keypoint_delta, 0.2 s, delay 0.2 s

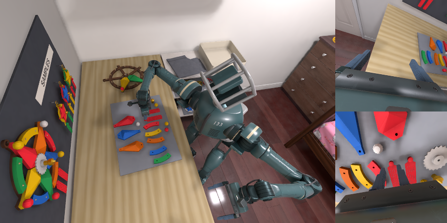R -105 1014 703, 1 100 -1, -28 1 96, 31. L 254 864 146, -76 64 -10, -23 -13 96, 110. Base. Camera 1077, 4 81 59, 100 -5 0

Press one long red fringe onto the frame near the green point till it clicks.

R499533500 L500500500 B500500500
